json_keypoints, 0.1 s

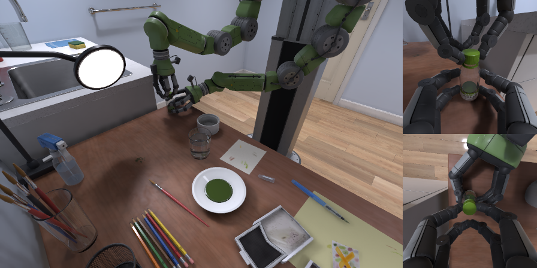R 575 -229 97, 1 -1 -100, -12 99 -1, 18, tips 18 -17 146, 18 17 146, -18 5 145, -18 -5 145. L 556 -231 39, 92 -30 -25, -31 -95 0, 30, tips 19 22 146, 18 -23 146, -18 -24 146, -18 23 146. Camera 971 411 459, -54 -58 -62, -73 69 -1
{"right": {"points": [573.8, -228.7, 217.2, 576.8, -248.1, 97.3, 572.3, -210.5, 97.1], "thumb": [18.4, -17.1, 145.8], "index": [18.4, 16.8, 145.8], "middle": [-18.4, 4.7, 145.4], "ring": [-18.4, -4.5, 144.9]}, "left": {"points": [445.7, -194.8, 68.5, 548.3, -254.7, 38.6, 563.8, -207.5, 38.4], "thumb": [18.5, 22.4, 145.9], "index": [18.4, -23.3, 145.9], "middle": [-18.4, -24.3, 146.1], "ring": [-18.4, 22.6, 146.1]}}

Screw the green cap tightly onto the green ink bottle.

{"right": {"points": [573.2, -236.1, 216.3, 569.4, -246.9, 96.3, 577.5, -224.9, 96.4], "thumb": [18.5, 12.3, 130.1], "index": [18.4, -22.7, 121.5], "middle": [-18.4, -32.0, 117.7], "ring": [-18.4, 30.8, 117.6]}, "left": {"points": [443.5, -199.7, 67.8, 550.2, -248.7, 37.7, 559.9, -215.3, 37.6], "thumb": [18.4, 8.1, 139.9], "index": [18.4, 0.6, 136.9], "middle": [-18.4, 0.6, 136.3], "ring": [-18.4, -1.1, 137.9]}}
